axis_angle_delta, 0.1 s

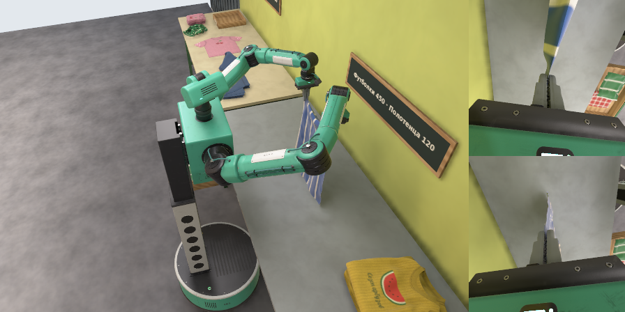R 604 -164 1312, -1 0 -100, -100 0 1, 3. L 605 150 1312, 1 0 -100, -100 0 -1, 3. Base. Camera -40 -1236 2297, 13 73 -68, 97 -23 -6

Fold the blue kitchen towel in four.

right position: 0.0 0.0 0.0; gripper: 0.0
left position: 0.0 0.0 0.0; rotation: -0.39 0.36 0.85 0.1; gripper: 0.0
